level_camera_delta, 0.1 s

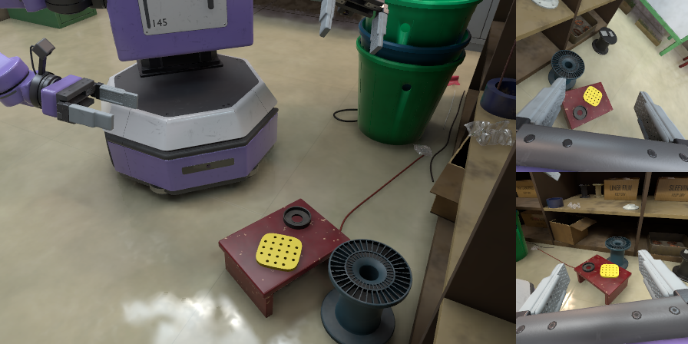R -254 377 653, 97 19 -18, -15 -15 -98, 94. L 172 272 739, -16 57 -81, -94 -33 -4, 94. Camera 772, 0 62 78, 100 0 0

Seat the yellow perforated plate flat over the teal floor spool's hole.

R500500500 L477527469505505495500
